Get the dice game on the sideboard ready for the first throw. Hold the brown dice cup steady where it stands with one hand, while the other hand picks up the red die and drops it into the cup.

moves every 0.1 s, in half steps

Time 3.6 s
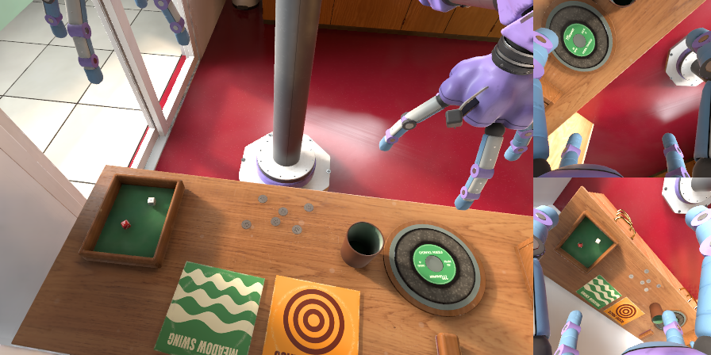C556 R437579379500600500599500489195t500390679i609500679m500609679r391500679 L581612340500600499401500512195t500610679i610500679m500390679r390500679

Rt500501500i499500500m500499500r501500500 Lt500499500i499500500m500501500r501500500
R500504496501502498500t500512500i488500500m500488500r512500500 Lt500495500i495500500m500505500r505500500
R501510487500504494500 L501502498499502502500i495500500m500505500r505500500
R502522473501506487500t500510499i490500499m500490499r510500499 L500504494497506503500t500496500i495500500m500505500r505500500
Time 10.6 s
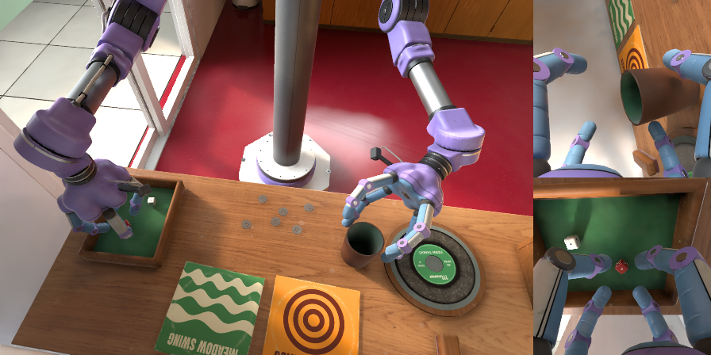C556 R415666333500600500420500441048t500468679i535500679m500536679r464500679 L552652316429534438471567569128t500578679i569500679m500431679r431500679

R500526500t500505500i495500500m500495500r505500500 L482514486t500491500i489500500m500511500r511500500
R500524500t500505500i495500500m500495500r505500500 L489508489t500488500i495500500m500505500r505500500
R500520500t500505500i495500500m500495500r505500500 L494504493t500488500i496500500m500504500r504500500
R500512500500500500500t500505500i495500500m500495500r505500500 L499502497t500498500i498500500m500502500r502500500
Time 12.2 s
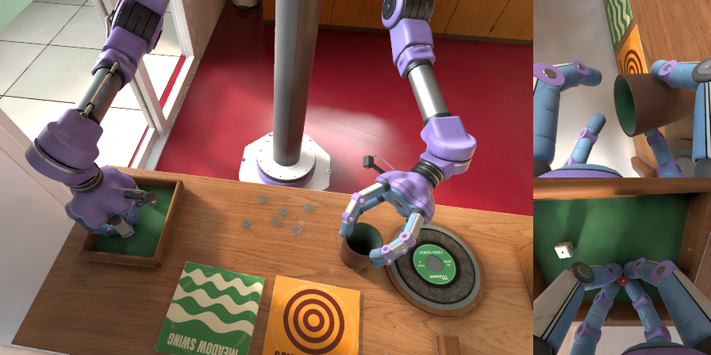C556 R415672333500600500420500440012t500487680i516500680m500519680r484500680 L549655314430534438471566569092t500563679i549500678m500451678r444496679

Rt500511494i486500491m500483491r515500491 L500504500
Ri486500492m500484491 Lr503505499
L500502500t500499500i502500500m500498500
R500498500
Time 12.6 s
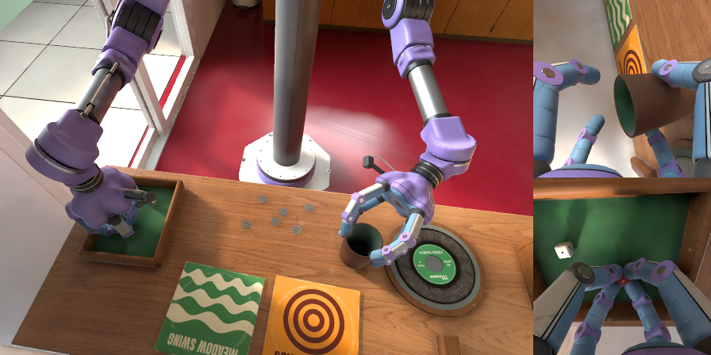C556 R415672333500600500420500440010t500488679i515500679m500518680r485500679 L549656314430534438471566569095t500563679i552500679m500448679r444496679

R505490498500498500500
R512478496500496500500
R530464488498494499500 Lt500497499i498500499m500502499r505505499
R548452482498492499500 Li497500499m500503499r506506499
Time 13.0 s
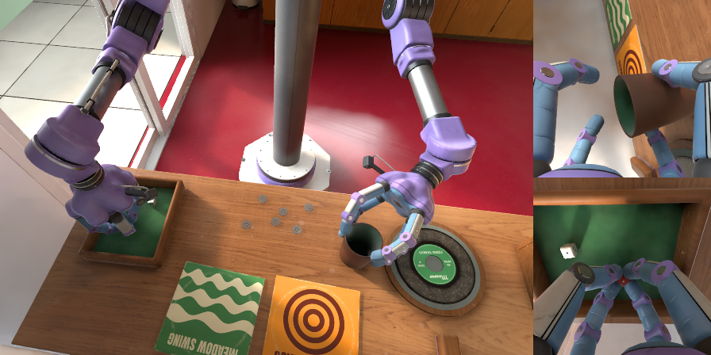C556 R417669333500600500421500439010t500488679i515500679m500518680r485500679 L549656314430534438471566569097t500564679i553500679m500447679r444496679

R570446476498490499500 Lt500496499
R586446474498488499500 Lt500495500i496500500m500504500r508507499
R593452472496490499500
R597460472497490497500 Li499500500m500501500r506506499
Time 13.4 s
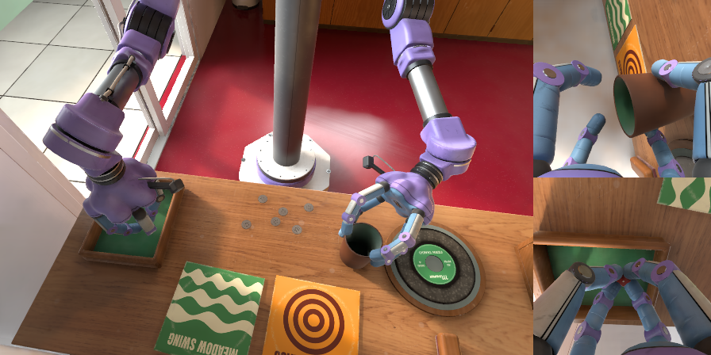C556 R432658327501600497426499433010t500488679i515500679m500518680r485500679 L549656314430534438471566569092t500563679i549500678m500451678r445496679

R599466473499490497500 Lt500497499i501500500m500499500r505506499
R601468473498492499500 Li503500500m500497500r504505499
R602470476496492499500 Lt500498499r503505499
R601472478496492499500 Lt500498500i503500500m500497500
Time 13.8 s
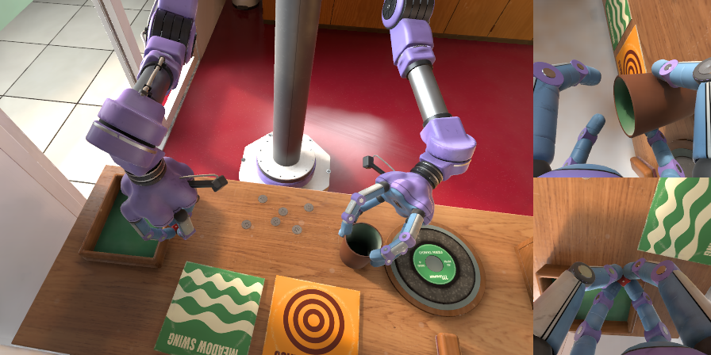C556 R453650321502600495430498428010t500488679i515500679m500518680r485500679 L549656314430534438471566569093t500563679i550500678m500450678r444496679

R601472478497492497500
R603472479497492497500 Lt500497500i499500500m500501500r505506499
R602472480496494499500 Lt500493499i495500499m500505499r509507498
R604474483496494499500 Lt500492499i493500499m500507499r510507498
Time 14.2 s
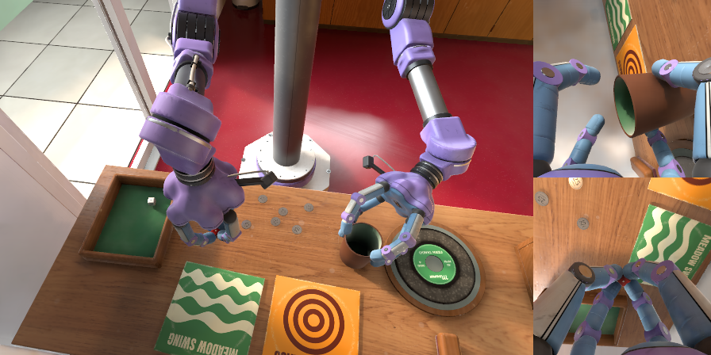C556 R478644316504600493435497424010t500488679i515500679m500518680r485500679 L549656314430534438471566569094t500563679i550500678m500450678r445497679

R605472486496492499500 Lt500494499i496500499m500504499r509507498
R604472488496492499500 Lt500496499i500500501m500500501r507507498
R604474488496494499500 Lt500497500i503500501m500497501r505506499
R605476490497494497500 Lt500497500i504500501m500496501r504505500
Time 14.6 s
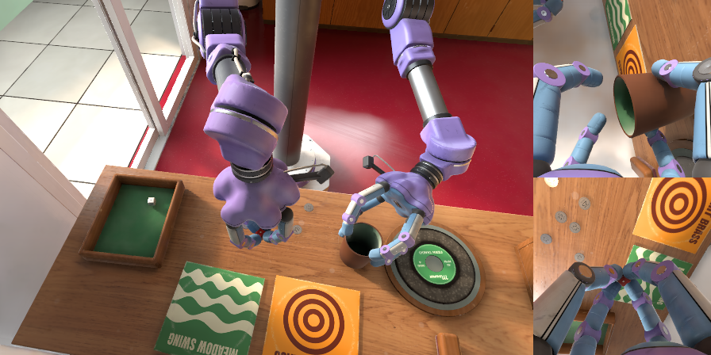C556 R500638313506599491439496421010t500488679i515500679m500518680r485500679 L549656314430534438471566569091t500563679i547500678m500453678r445497679

R606476493497492497500 Lt500498500r503505500
R605476495496492499500 Li503500501m500497501
R607480497494492498500 Li503500500m500497500r503504499
R607484502494492498500
